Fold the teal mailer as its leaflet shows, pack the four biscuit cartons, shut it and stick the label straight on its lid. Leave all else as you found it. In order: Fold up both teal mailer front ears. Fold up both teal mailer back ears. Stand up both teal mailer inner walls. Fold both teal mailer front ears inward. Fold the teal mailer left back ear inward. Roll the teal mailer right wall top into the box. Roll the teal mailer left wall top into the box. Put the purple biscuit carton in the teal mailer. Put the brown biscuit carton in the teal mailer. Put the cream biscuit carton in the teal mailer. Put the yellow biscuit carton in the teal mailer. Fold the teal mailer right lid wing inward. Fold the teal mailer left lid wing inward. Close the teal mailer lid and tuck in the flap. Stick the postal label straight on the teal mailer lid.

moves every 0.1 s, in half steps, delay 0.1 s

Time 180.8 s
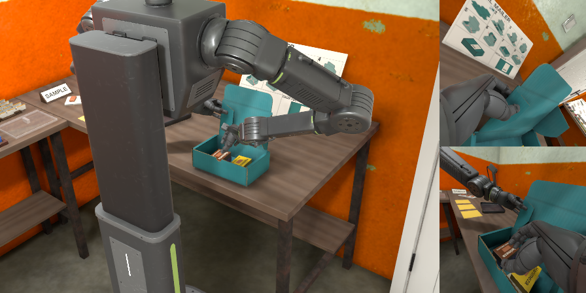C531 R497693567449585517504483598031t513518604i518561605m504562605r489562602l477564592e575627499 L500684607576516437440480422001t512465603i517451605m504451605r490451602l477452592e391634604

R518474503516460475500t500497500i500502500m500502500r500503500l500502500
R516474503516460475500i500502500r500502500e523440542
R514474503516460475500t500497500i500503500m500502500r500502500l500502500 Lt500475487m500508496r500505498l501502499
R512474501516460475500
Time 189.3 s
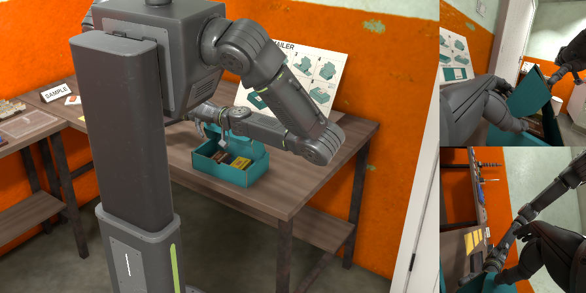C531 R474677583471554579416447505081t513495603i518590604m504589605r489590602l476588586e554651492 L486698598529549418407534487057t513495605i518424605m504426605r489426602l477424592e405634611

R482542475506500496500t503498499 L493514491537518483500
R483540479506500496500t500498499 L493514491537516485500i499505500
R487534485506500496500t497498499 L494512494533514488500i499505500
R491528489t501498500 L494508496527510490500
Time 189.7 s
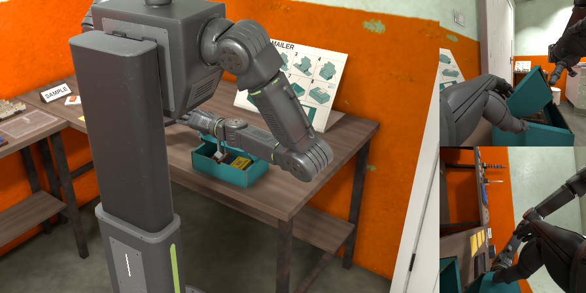C531 R471683579472552581414448504081t515495603i518590604m504589605r489590602l476588586e545656484 L485700598527562426410544504057t513495605i518425605m503425605r489426602l477424592e405634611

R494518494t501498500 L496506496516506495500i499506500m500502500
R498510498502498498500t500498500
Rt498498499 L498504498504502500500i499506501
Rt496498499 Li499506501m500502500
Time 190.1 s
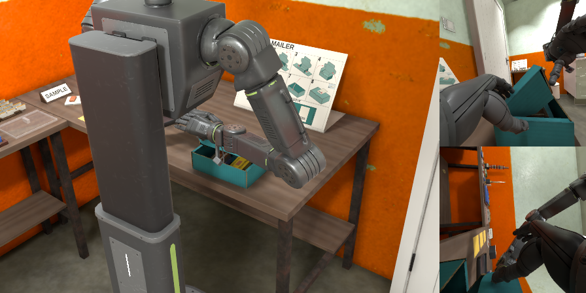C531 R471686578473551581414449503081t517495603i518590604m504589605r489590602l476588586e542657482 L485701597527566430412547510057t513495605i518425605m503426605r489426602l477424592e405634611

Rt499498499
Rt495498499 L498502498i499507500m500503500
Rt500498500
Rt499498500
hold
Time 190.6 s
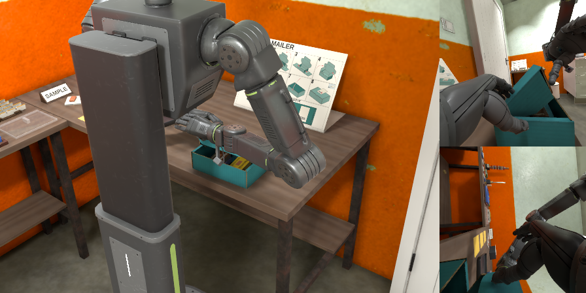C531 R471686578472551581414449503081t518495603i518590604m504589605r489590602l476588586e542657482 L485701597527566430412547510056t513495605i517426605m503426605r489426602l477424592e405634611

hold
R500506498 L496504498506500498500
R496516494504500498500 L494508496514500495500i500507500
R493528489506498496500 L492512493525500488500
R489540485506498494500t498497499 L491518491533502482500
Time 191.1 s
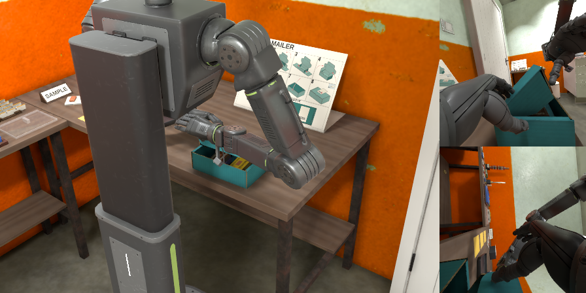C531 R470687578473550582414450502081t518495603i518590604m504589605r489590602l476588586e539658480 L485701597529569433413548512056t513495605i518426605m503426605r489426602l477424592e403633611

R489546483508498495500 L491520489540502477500
R489548483508498495500t498496499 L491522489542500475500m501503500
R491542485508500495500t497497499 L493522491538500477500
R493532489 L494518494529500482500i499508500
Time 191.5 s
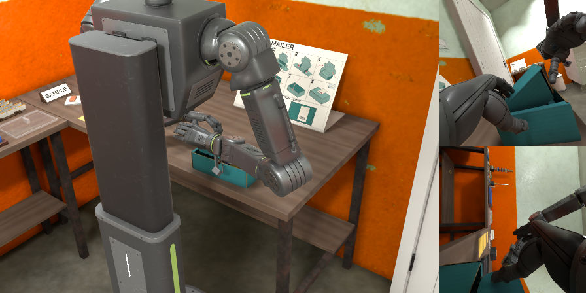C531 R469694575473548584412452499081t519494603i518590604m504589605r489590602l476588586e530660476 L484704596538577448420556523057t513495605i518426605m503426605r489426602l477424592e399635608

R491510481t494498499 L496514496521500489500
R490486465t498498500e496494468 L496510498512500495500m501504500
R497464458494500502500t498499500 L498508498508500497500
R507448462486502505500t496498501 L498508498511500493500i499508500
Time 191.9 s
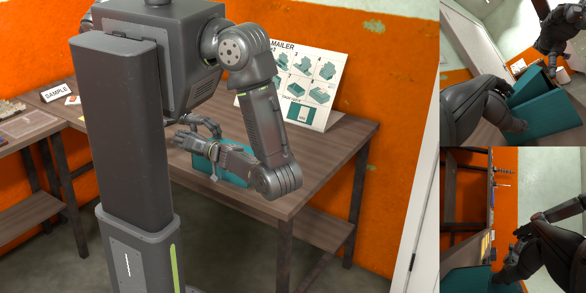C531 R467696572474547585412453499081t516492603i518590604m504589605r489590602l476588586e529659472 L484706596544579457425559530056t513495605i518426605m504426605r489426602l477424592e397636607

R530452478475504512500t496498501 L498510498517500489500
R554470496467506516500t498498500 L496516498525500484500m500504499
R570492509463506517500 L498518498529500480500
R571506515465506516500 L496522500532500478500
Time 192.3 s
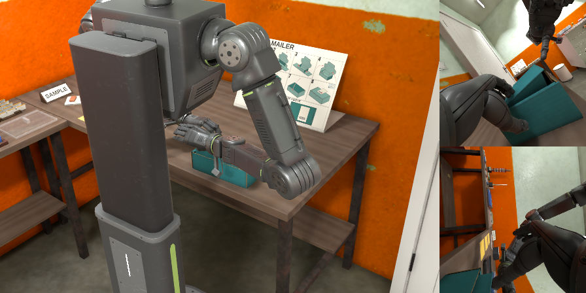C531 R473689568473557578415448508081t512490603i518590604m504589605r489590602l476588586e543655473 L484707596550579465429561536056t513495605i517427605m504427605r489426602l477424592e396638604

R557516512473504512500 L498520500529498482500
R540522507483504509500 L498518500523498486500
R524528502 L498512500515498491500
R512530499496502502500 Lm499503501
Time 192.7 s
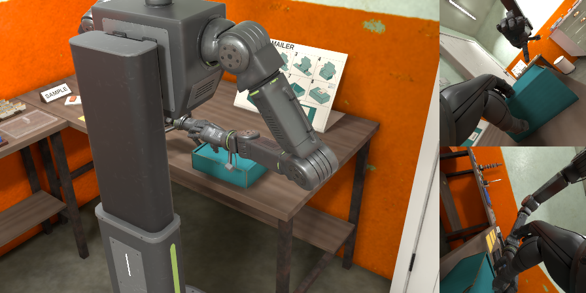C531 R482692570470566569419444518081t513490603i518590604m504589605r489590602l476588586e546653474 L484709596559577477436562545055t513495605i517427605m504427604r489426602l477424592e394640601

R506532496 Li500507500
R504534496 Li501507500m500504501
R500530494
R497522490
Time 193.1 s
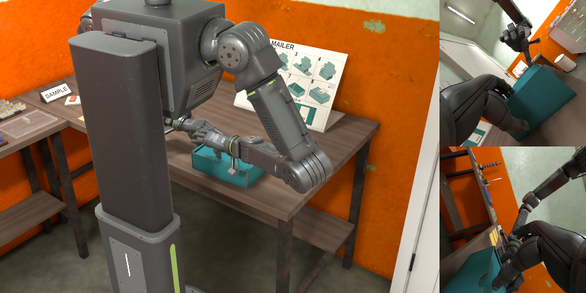C531 R483697569470566569419444519081t512490603i518590604m504589605r489590602l476588586e543655473 L484710597560577478437563546056t513495605i517426605m503426605r489426602l477424592e394640601

R497516492e494502498 Li501508500
R496512496t507496500
Rt510495500
Rt513495500
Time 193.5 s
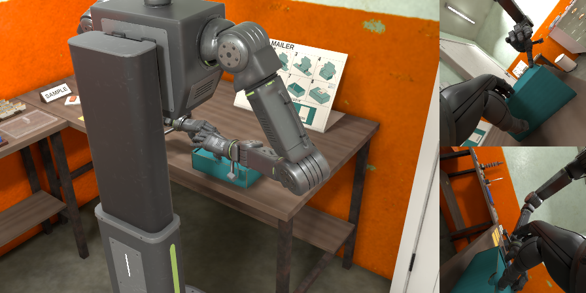C531 R482699568471567569419445519081t504493603i518590604m504589605r489590602l476588586e543654473 L484710597561577478437563546056t513495605i517426605m503426605r489426602l477424592e394640601

Rt515494499
Rt517494499 Li501508500
Rt519493499 L500504500m501505501
Rt520493498 L500488500
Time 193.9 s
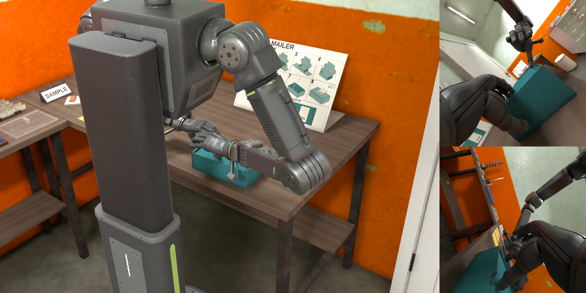C531 R482699568472567569418446519081t504493603i518590604m504589605r489590602l476588586e543654473 L484710597561576478437563546056t513495605i517426605m503426605r489426602l477424592e394640601

Rt521492498 L496472502504500506500
Rt521492498 L481456511507504511500m501504500
R498506500t523491497 L462442525511510517500i500501500m500499499
R498500500t521491497 L439436538516516523500i500495500m499496499
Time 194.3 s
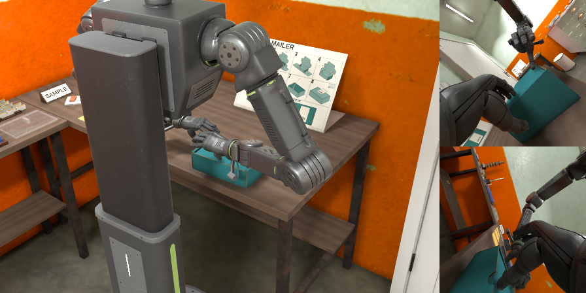C531 R483699568472567569418446519081t506493603i518590604m504589605r489590602l476588586e544654473 L482705597558579480435559548050t513495605i518434605m504431606r489426602l477424592e390634604

R498492498500498506500t522491497 L424434549520514527500i499494500
R498486498t521491497 L414440550518500523500
R498478496498498506500t518491497 L413450544515480517500t500499500r500501500
R503464492494500506500 L421464535509464509500i500499500
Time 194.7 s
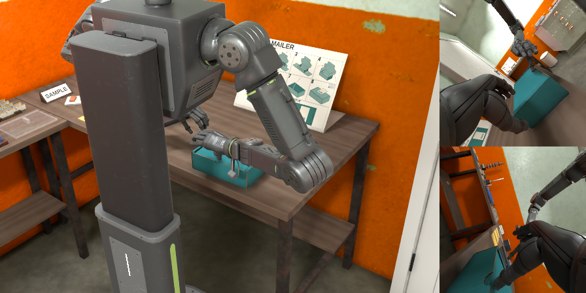C531 R483697568471566569418445518081t515489603i518590604m504589605r489590602l476588586e545653473 L470695606545588486430545556055t513495605i517428605m503427605r489426602l477424592e380619608

R511450491488502505500t502498499r500498500l500499501 L432474527506456504500i501500500l500501500
R531446490480508503500t491510503i499496501m500498500 L442482524504452502500m500501500
R549456491472512500500t490519505i499492502m500496500r500495500l500497502e624412559 L446486524502452500500t500499500i500501500r500501500
R563470490468514500500t493507502i500496501m500496500e618404561 L454488523502456500500
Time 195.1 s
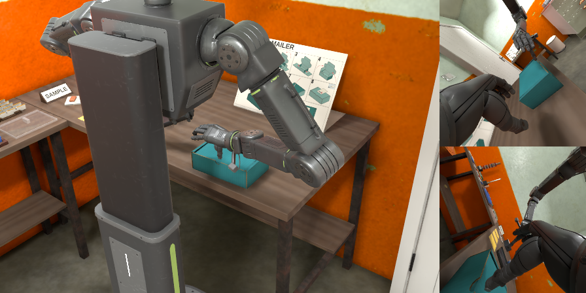C531 R485690567471571564419446524081t517490603i518587605m504588605r489588603l477587586e558646477 L459691611544590500417541539054t513494605i518428605m503427605r489427602l477426592e369610603

R567486489468516500500t497508501i500496501m500498500e571434517 L458490521504460498500
R571496485468518500500t499500499i500498500m500496500r500498500l500498501 L463490519504460500500m500501500l500501500
R578506481464522497500t500503500m500498500r500497500l500497501 L458488521504458500500
R586508478462524495500t500498499i500502499r500500499l500499500 L456486523504454500500t500499500
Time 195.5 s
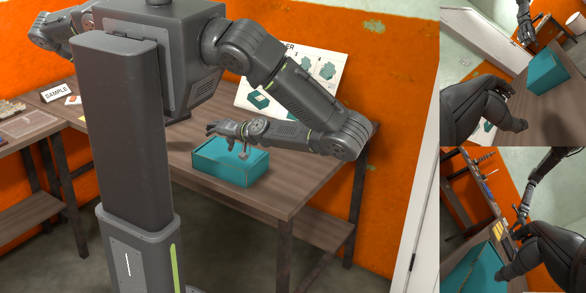C531 R496688565477582552422452540071t513499605i517581606m504583605r489584603l477584588e566637477 L452689616543589512411541519053t513494605i518428605m503428605r489427602l477426592e364605598

R592510476460528495500t500502499i500497499m500495500r500496500l500499501 L454488527504452500500
R592508474460528495500t500504500r500495500l500496502 L456488533502450500500r500501500
R592508472460530497500t500505500i500495500m500495500r500495500l500494503 L455490537502450500500
R590506470460530497500t500506500i500494500m500495500r500495500l500493503 L455490541502450498500t500498500i500501500
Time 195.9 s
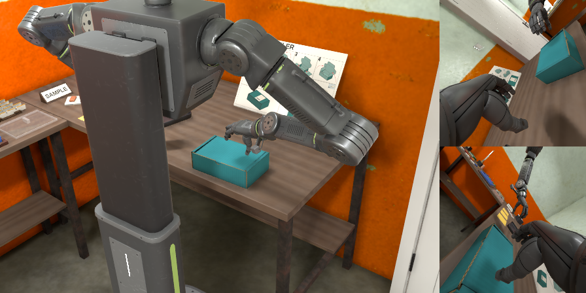C531 R511690561485592535429465561064t513502604i517578605m504579605r489579602l477580590e567633470 L444687621539589524409541495052t513493605i518428605m503428605r489428602l477427592e361600596

R586504468462530497500i500494500m500495500r500495500 L453492545502448496500t500499500m500501500
R576502469466526498500t499504500i500495500m500495500r500495500l500496501 L451492547502448494500
R560500472474522498500t500504500m500499500r500496500 L450492551503448492500
R542500479482516499500t500512499i500493500m500497500 L450492553503450490500l500501500
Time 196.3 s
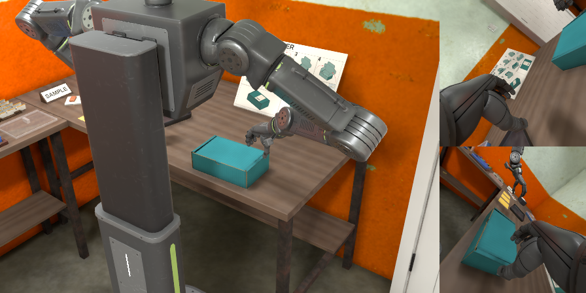C531 R525691556490598517439481577053t513507604i517572605m504573605r489573602l477573592e570627466 L437685629532588535415543470050t513492605i518429605m503429605r489428602l477427592e361596597

R523498488t500501500i500499500m500499500 L450494557505450486500
Rt500497500m500498500 L450494559505452484500
R502500496 L450496561505452480500
L450496561506454478500
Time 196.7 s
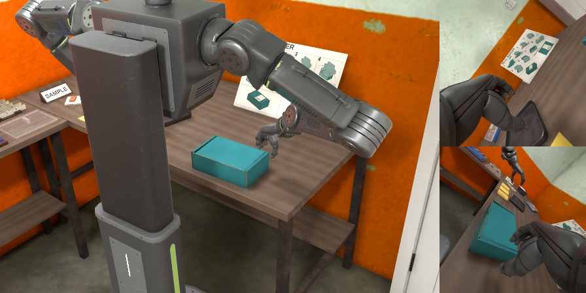C531 R529691554492599512444485581049t513510604i517570605m504571605r489572602l477573592e571625465 L429684638528585544429549449050t513492605i518429605m503429605r489428602l477428592e361596597

R500500498 L452496561508454476500
L452496561510454477500e499532490
L451496563512454477500
L453496563512456479500
